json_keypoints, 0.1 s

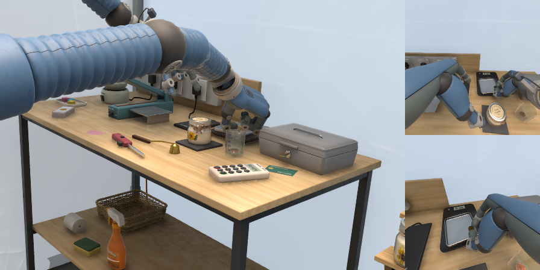R 1041 7 41, 25 44 -86, 87 -50 0, 3, tips 30 53 176, 32 94 179, 11 71 106, -18 67 95. L 919 157 168, 14 -48 -86, -96 -27 0, 91, tips 26 5 198, 26 -155 200, 11 -70 120, -18 -65 107. Camera -172 -1029 459, 68 68 -27, 72 -70 5
{"right": {"points": [1010.8, -45.7, 144.1, 1030.7, 13.1, 40.7, 1050.8, 1.6, 40.6], "thumb": [29.6, 53.3, 176.3], "index": [32.4, 93.6, 178.8], "middle": [11.0, 71.0, 106.2], "ring": [-18.4, 67.2, 95.1]}, "left": {"points": [902.1, 214.7, 272.2, 865.6, 141.6, 168.2, 972.3, 172.1, 168.6], "thumb": [25.9, 4.7, 198.0], "index": [26.0, -154.7, 199.8], "middle": [10.7, -69.8, 119.8], "ring": [-18.3, -64.7, 106.7]}}

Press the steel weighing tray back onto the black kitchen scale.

{"right": {"points": [1011.2, -44.8, 136.4, 1032.7, 13.2, 33.1, 1050.0, 3.2, 33.0], "thumb": [30.2, 56.3, 175.3], "index": [33.4, 90.5, 176.9], "middle": [11.0, 71.0, 108.2], "ring": [-18.4, 67.5, 95.0]}, "left": {"points": [902.1, 214.6, 272.3, 866.0, 141.8, 168.2, 972.2, 172.1, 168.6], "thumb": [26.0, 4.6, 198.0], "index": [26.5, -154.1, 199.9], "middle": [10.7, -69.9, 119.2], "ring": [-18.2, -64.7, 106.8]}}
